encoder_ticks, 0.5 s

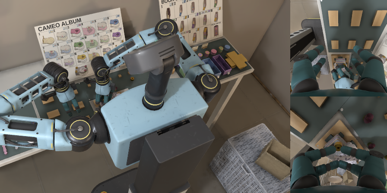R joints 99 5 -117 95 -78 69 -53, 369 17 54, -9 -10 -99, 74 -67 0, 8, tips 19 -13 109, 19 12 109, -19 5 107, -19 -5 107. L joints 104 70 -109 134 -86 73 62, 349 188 140, 0 -18 -98, 100 -1 0, 70, tips 19 43 131, 19 -43 131, -19 -43 131, -19 43 131. Torso joints 694. Base. Camera -371 351 1204, 48 -36 -80, -46 -88 12
3173,2100,715,3133,1164,2835,1442,8,19,-13,109,19,12,109,-19,5,107,-19,-5,107,3232,2841,807,3577,1068,2883,2758,70,19,43,131,19,-43,131,-19,-43,131,-19,43,131,694,0,0,2048

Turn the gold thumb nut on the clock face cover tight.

3200,2113,684,3149,1224,2709,2229,0,19,-4,103,19,-1,101,-19,-3,101,-19,3,101,3233,2840,808,3575,1070,2884,2757,70,19,43,131,19,-43,132,-19,-43,131,-19,43,131,693,0,0,2048
